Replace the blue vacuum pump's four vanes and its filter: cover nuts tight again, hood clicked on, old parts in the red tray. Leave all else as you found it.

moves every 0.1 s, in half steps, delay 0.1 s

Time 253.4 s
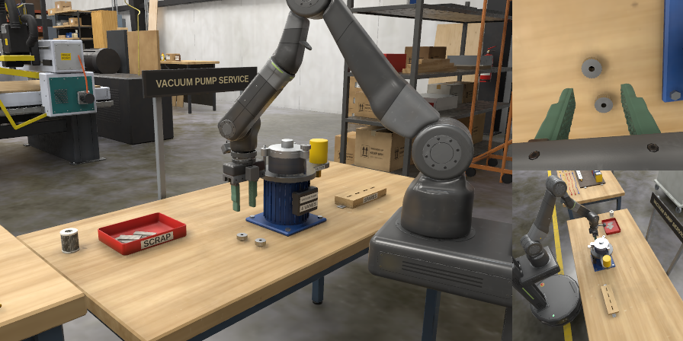C514 R497609556500600499571500571046e536471522

R494566495501442502500
R498544497500464500500
R500524500500480500500
R503508500
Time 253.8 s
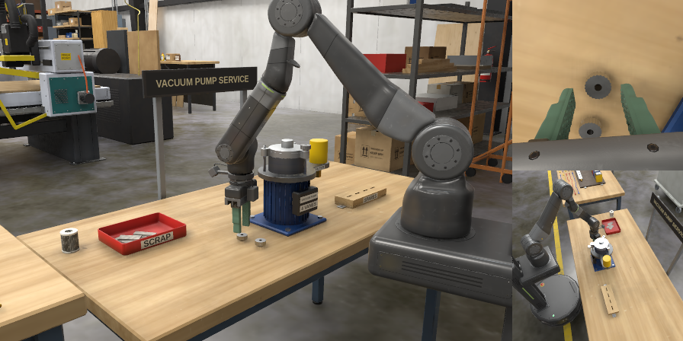C514 R495621555501600500539500592046e527481524

R503502500
hold
hold
R502512499
R502526499
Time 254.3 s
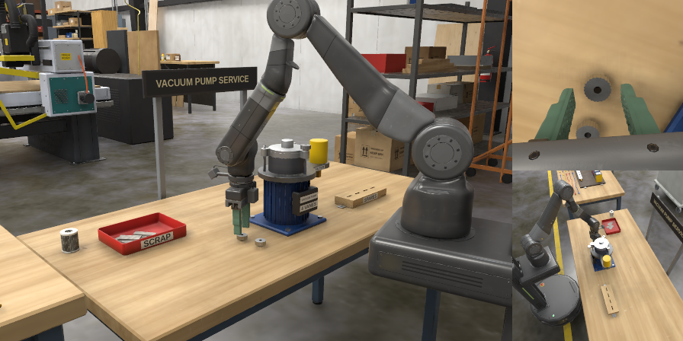C514 R495622555500600500538500593046e527482524

R502530499
R502524499
R502514499
hold
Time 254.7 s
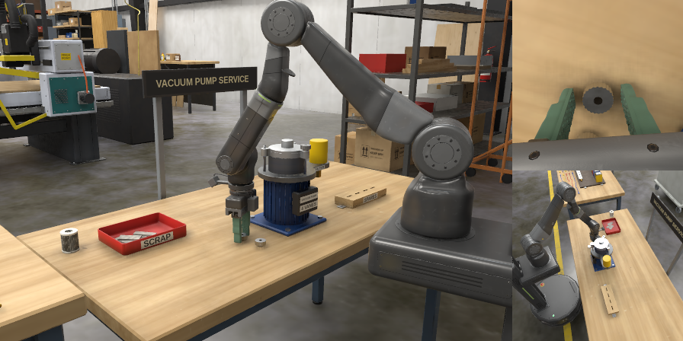C514 R495628555500600500538500593046e524486526

hold
R503498500500500500473
hold
hold
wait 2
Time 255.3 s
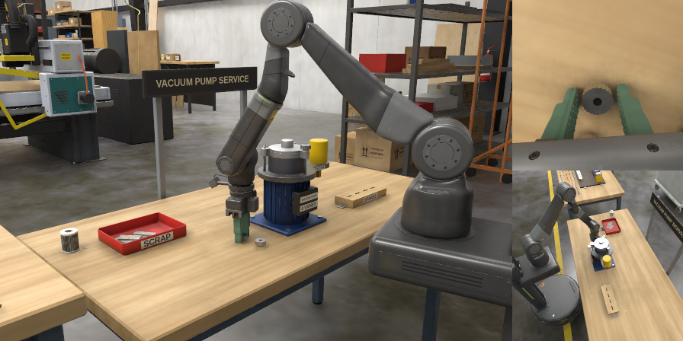C514 R495629555500600500538500593027e523486526

hold
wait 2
R500472500500492500500
R500444500500482500500
R504416502501470502500
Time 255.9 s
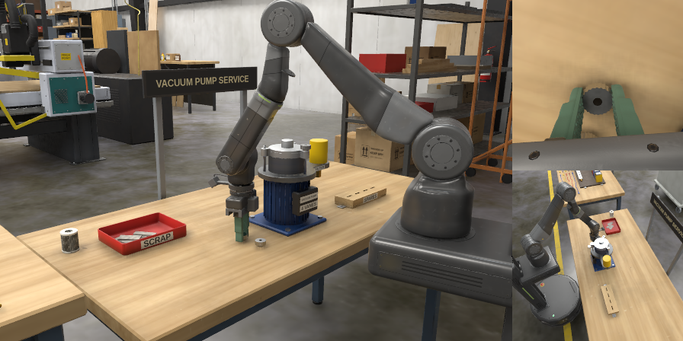C514 R495627555500600500536500593027e524485525

R505402504500456500500
R508394507500446500500
R508394511500440500500
R511394514500436500500
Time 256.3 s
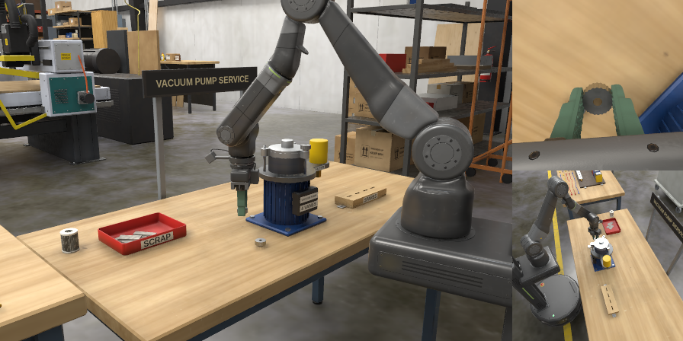C514 R496607556500600500505500600027e536471521

R514396519499432498500
R519400526499428498500
R525402531500426500500
R532408541500426500500
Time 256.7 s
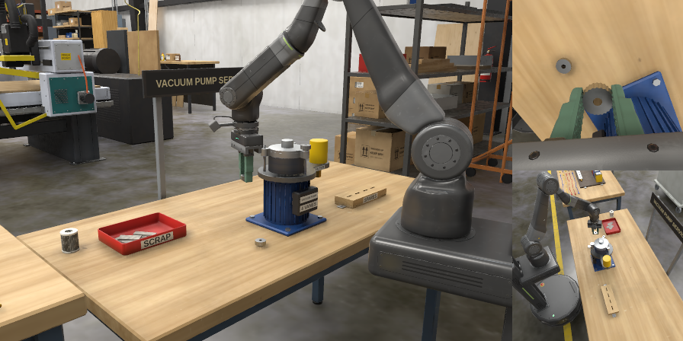C514 R499584560500600500456500590027e550460518

R538416549500424500500
R545430561500424500500
R551442569500424500500
R557458577500426500500
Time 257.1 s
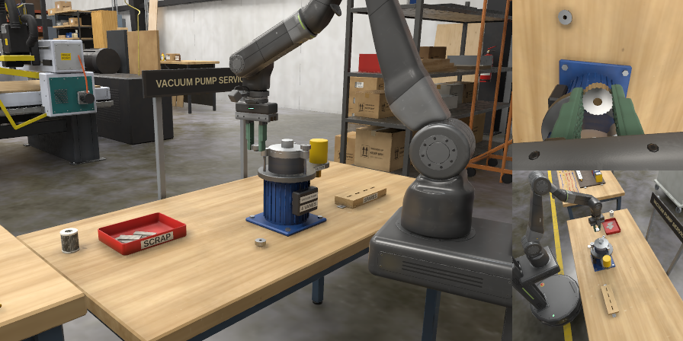C514 R507566571500600499415500552027e562454519

R561472582502430499500
R562482584502432499500
R563488582500436500500
R562496584501440502500
